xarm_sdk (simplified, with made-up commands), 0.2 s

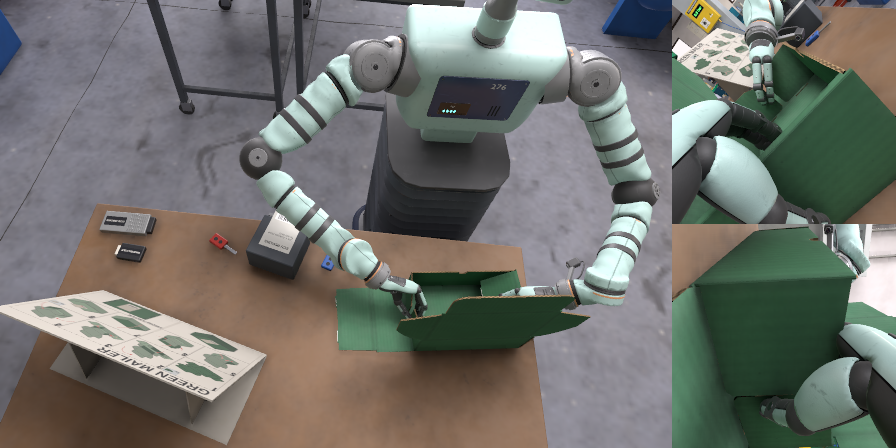R 488 -105 36, 64 30 -70, -7 94 34, 0, tips 13 33 104, 17 43 104, 3 47 104. L 460 118 47, 2 -29 -96, -7 95 -29, 62, tips 13 -2 104, 17 -77 105, 3 -77 106. Base. Camera 849 -314 1023, -52 2 -86, -3 100 4
right.set_servo_cartesian([488.5, -105.4, 35.5, 153.9, 38.5, 167.1])
right.set_gripper_position(0)
right.move_thumb(12.6, 32.9, 103.9)
right.move_index(16.8, 43.3, 104.2)
right.move_middle(3.5, 46.8, 104.4)
left.set_servo_cartesian([459.9, 117.6, 46.6, -163.0, 0.0, -176.0])
left.set_gripper_position(650)
left.move_thumb(12.6, -2.4, 104.3)
left.move_index(17.4, -76.6, 105.4)
left.move_middle(3.5, -76.8, 105.8)
base.move(0.0, 0.0, 0.0)

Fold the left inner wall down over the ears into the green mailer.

right.set_servo_cartesian([489.5, -105.6, 30.6, 153.8, 38.8, 167.0])
right.move_thumb(16.6, 41.3, 101.0)
right.move_index(16.9, 37.3, 101.8)
right.move_middle(3.9, 40.0, 101.0)
left.set_servo_cartesian([460.8, 123.2, 33.1, -166.1, 0.1, -176.0])
left.move_thumb(12.6, -2.3, 104.2)
left.move_index(18.0, -76.4, 105.5)
left.move_middle(3.5, -75.9, 104.9)
